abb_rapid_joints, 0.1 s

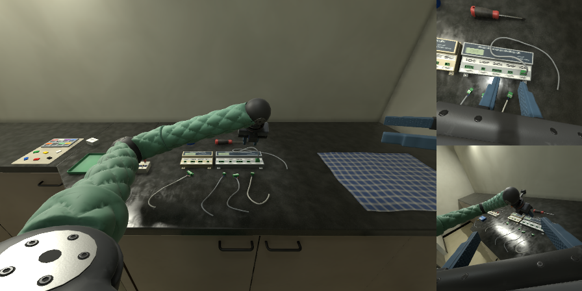R joints 48 24 -18 125 -85 72 -11, 630 -20 382, 5 98 -17, 100 -6 -2, 110. L joints 64 57 -53 120 50 -107 -101, 753 364 165, 44 30 -85, 54 -84 -1, 34. Torso joints 618. Camera 135 57 542, 68 53 -50, 61 -79 0
T_ROB_R: MoveAbsJ [47.9,23.5,-17.7,124.6,-84.6,71.9,-10.6], vmax, fine, tool0;
T_ROB_R: g_MoveTo 110.0;
T_ROB_L: MoveAbsJ [63.7,57.0,-52.9,120.2,50.5,-106.8,-100.8], vmax, fine, tool0;
T_ROB_L: g_MoveTo 34.0;
Set_torso [617.7];

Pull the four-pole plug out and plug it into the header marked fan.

T_ROB_R: MoveAbsJ [47.9,23.6,-17.6,124.7,-84.6,71.9,-10.5], vmax, fine, tool0;
T_ROB_L: MoveAbsJ [63.2,53.1,-53.9,115.7,50.8,-107.5,-98.8], vmax, fine, tool0;
